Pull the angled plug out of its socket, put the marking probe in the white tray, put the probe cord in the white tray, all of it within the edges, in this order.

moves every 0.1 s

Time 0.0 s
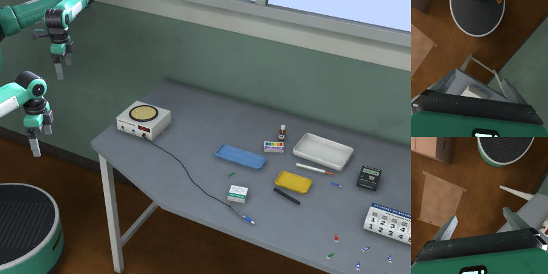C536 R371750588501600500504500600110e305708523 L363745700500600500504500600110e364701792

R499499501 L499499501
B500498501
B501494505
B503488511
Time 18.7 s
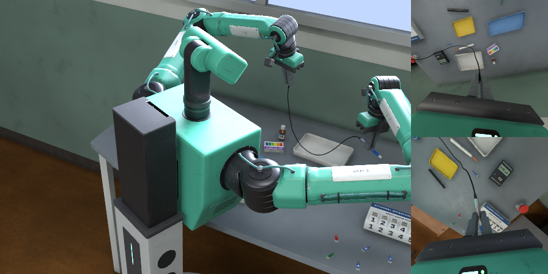C536 R633745583499600501592500538009e634700490 L574720638521596517438500578006e492689690

B507490494
hold
hold
hold
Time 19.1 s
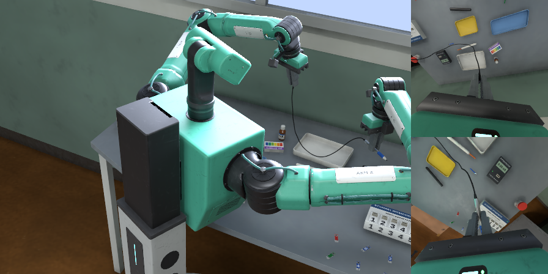C536 R634745582500600500593500538009e636700488 L576719638522596516438500579006e497689689

hold
hold
hold
hold
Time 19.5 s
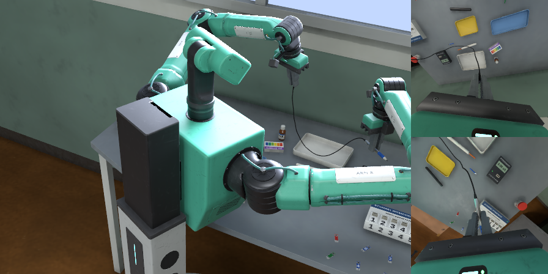C536 R635745582499600500593500538009e636700488 L576720637521596517438500579006e497689688

hold
R497503509500501500500 L499498502
R496507520500502500500 L501496504499499499500
R494513534500504500500 L504492509498499499500
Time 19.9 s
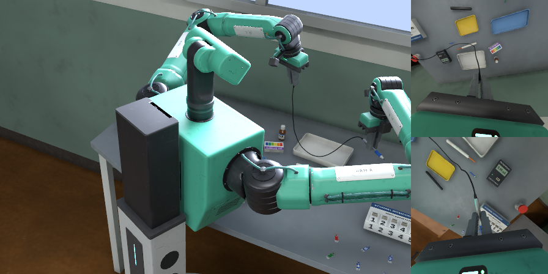C536 R634747587499600500593501536009e637700492 L577719638522596516438501578006e497689689

R493517543500505499500 L505489514497498499500
R492520548500505499500 L507486517496498498500
R492520549500505500500 L507484518496498497500
R492519548501506500500 L508483519496498497500
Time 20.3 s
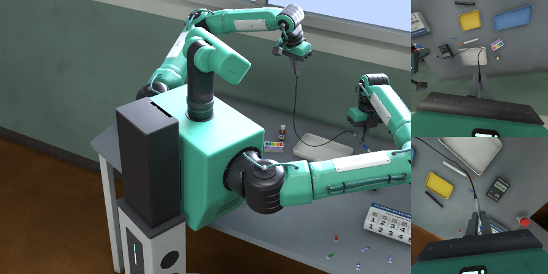C536 R631756607499600500596501529009e637703511 L580713646524596511436507576006e495689690

R492519548501506499500 L509483520495497497500
R492519548500506499500e492507549 L509483519495497498500
R492520549500506499500e489508550 L509483519496497498500
R492520549501505500500e487510549 L509483519496497497500
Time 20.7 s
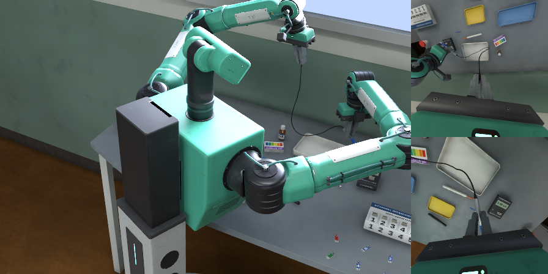C536 R627765627500600499598500520009e634706531 L584707654527596506433514573006e493689690

R493520547501505500500 L509484519496498497500
R493521544500506499500 L509483519496498497500
R494523539500506499500 L509483519496497498500
R495527532 L509482519496497498500
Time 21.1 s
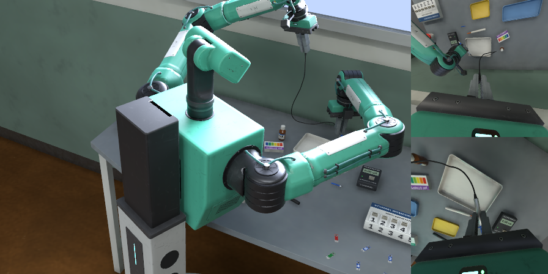C536 R624774645500600499599500513009e627711550 L588700663530596501431521569006e493688690

R497532524501502500500 L509483518496497497500
R498538513 L509485515496498497500
R499539505 L508487513497498498500
R500533500 L506491509498499499500
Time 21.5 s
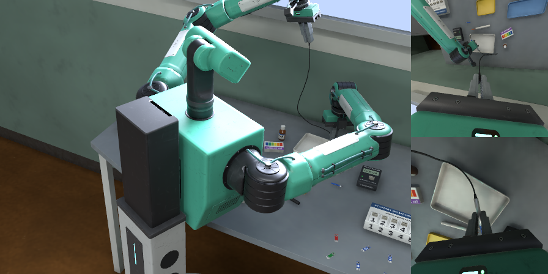C536 R623790650500600499599500512009e622719557 L591694670533594496429527566006e494688690

R500523498 L503494505499499499500
R499511498 L500496501
hold
R500499499
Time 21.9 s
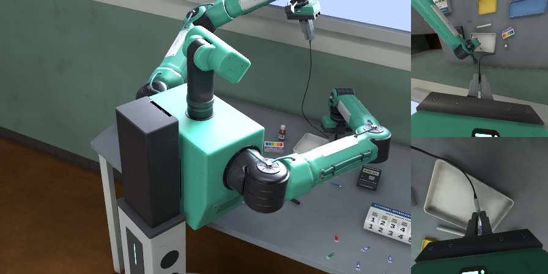C536 R623794650500600500599500512009e622723558 L591693671533594496429528565006e494687689

hold
hold
hold
R499498498
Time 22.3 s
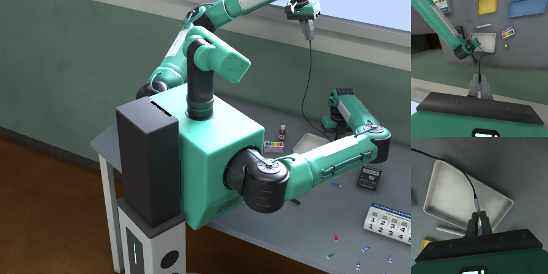C536 R623795650500600500599500512009e622723558 L592694671533594496429528565006e494687689

R499497498 L500498498
hold
hold
hold
hold
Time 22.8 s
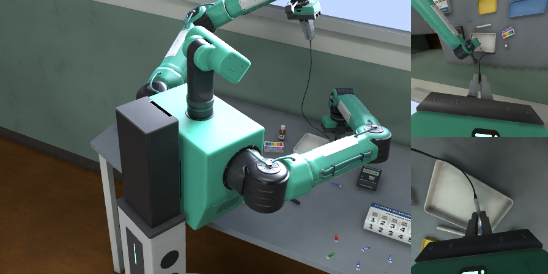C536 R623794650500600500599500512009e622723557 L592693671533594496429528565006e494687689

R500502499
R500505498
R501510498500501500500
R502514497
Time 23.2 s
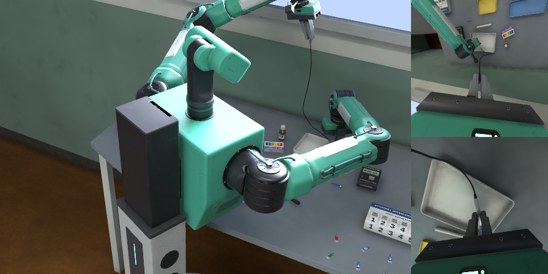C536 R624796650500600500599500511009e622724558 L592693671533594496429528565006e494687689

R502516497
R501515497
R501511498
R500507498501501500514
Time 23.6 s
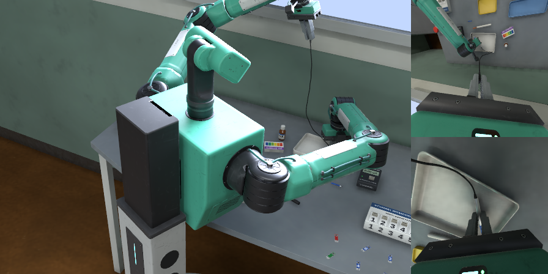C536 R625803649500600500599500511009e622727558 L592693671533594496429528565006e494687689

R500503499
hold
hold
hold
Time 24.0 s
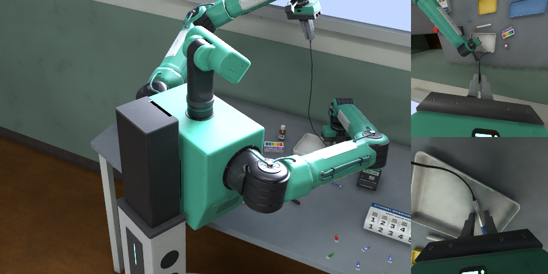C536 R625804649500600500599500510023e622728557 L592693671533594496429528565006e494687689

hold
R500489497
R500477495500499499500
R501464491
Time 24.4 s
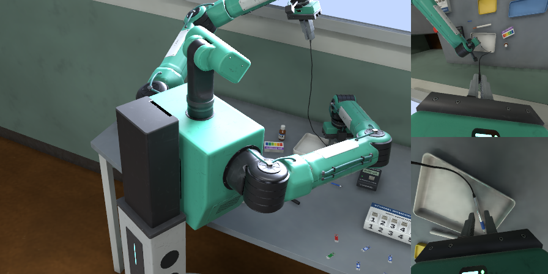C536 R625798648501600500599499511023e623726556 L592693671533594496429528565006e494687689

R502458485500499500504 L500498498
R506461475 L505498497500497501500
R509470466499500500508 L511498495499494502500
R512480457 L516498493499490502500
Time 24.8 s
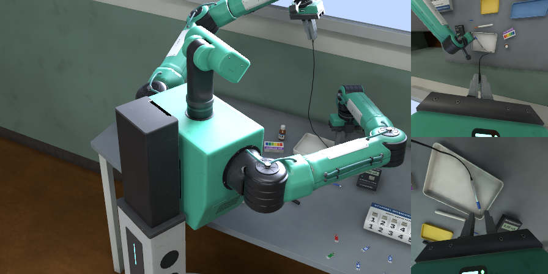C536 R627785640501600500599499511023e629717546 L594693671532595496426527562006e497686688

R514484452500500500512 L519498491499487502500
R515486450 L518498489499485501500
R515486450500500500507e512489454 L515499486499485501500
R514487449 L510500483499485501500e514493488
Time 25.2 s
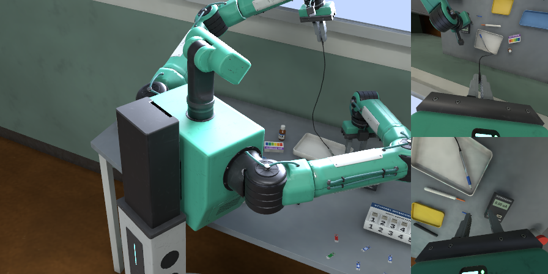C536 R635779618501600501599499511040e636713526 L602693666530595502414526543006e504683683

R514486450499500501504 L506502478499485501500
R515486450 L501502471499485500500
R515488450500500500504 L498507465499486501500
R515487450 L495508461499486501500
